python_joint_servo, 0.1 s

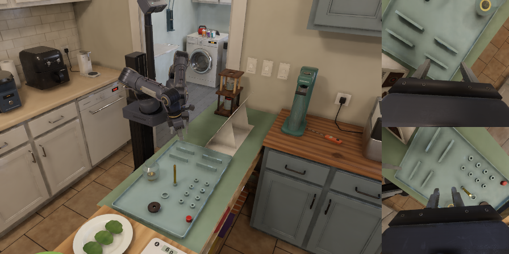R joints 57 38 52 61 -39 82 -59, 513 -497 1097, 14 14 -98, 70 -71 0, 31. L joints -58 72 -3 56 -10 47 2, 415 -347 1010, 19 -32 -93, -86 -51 0, 75. Torso joints 588. Base. Camera 1088 -1450 1817, -41 75 -51, 87 49 2
right.servo_j([0.993, 0.671, 0.914, 1.066, -0.684, 1.427, -1.022])
right.gripper.move(0.031)
left.servo_j([-1.010, 1.258, -0.044, 0.980, -0.170, 0.819, 0.035])
left.gripper.move(0.075)
torso.move(0.588)
base.move(0.000, 0.000, 0.000)

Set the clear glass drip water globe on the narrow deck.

right.servo_j([0.992, 0.671, 0.914, 1.065, -0.684, 1.428, -1.022])
left.servo_j([-1.009, 1.258, -0.044, 0.979, -0.170, 0.820, 0.035])
base.move(0.001, -0.050, -0.002)
